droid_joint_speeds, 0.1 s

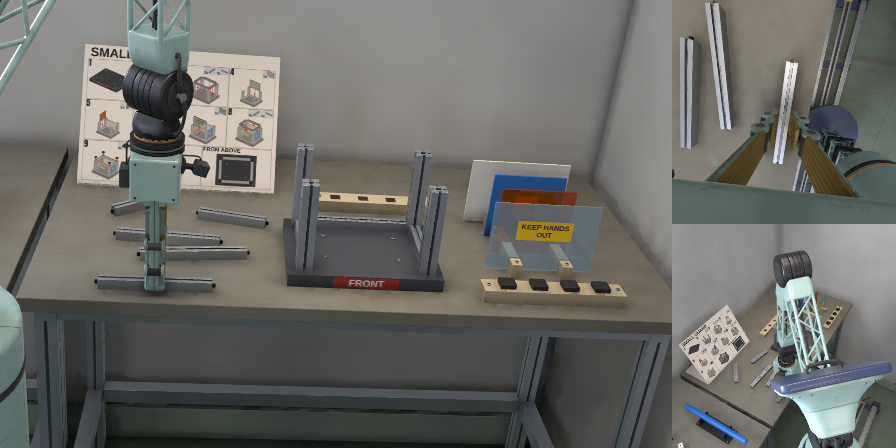R joints 39 36 144 -1 0 51, 389 -293 30, 0 0 -100, -100 -1 0, 19. Torso joints 161. Base. Camera -1126 -400 888, 89 -12 -44, -9 -99 9

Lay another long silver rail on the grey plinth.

[0.04, -0.21, -0.08, 0.09, 0.30, -0.12, 1.00, 0.000, 0.000, 0.000, 0.00]
